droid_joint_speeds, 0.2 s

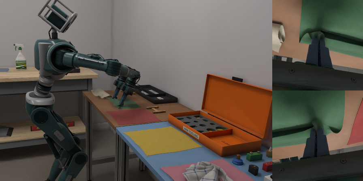R joints 81 39 -98 84 103 -92 -135, 426 -209 31, -42 1 -91, -2 -100 -1, 2. L joints 76 -3 -91 56 99 -95 -121, 429 -55 35, -41 0 -91, -1 -100 0, 2. Torso joints 364. Base. Camera -182 -1872 526, 38 90 -23, 92 -39 3

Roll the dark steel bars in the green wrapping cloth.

[0.00, 0.00, 0.00, -0.02, 0.00, -0.01, -0.02, 1.00, 0.00, -0.02, 0.00, -0.06, 0.01, -0.02, -0.03, 1.00, -0.001, 0.000, 0.000, 0.00]
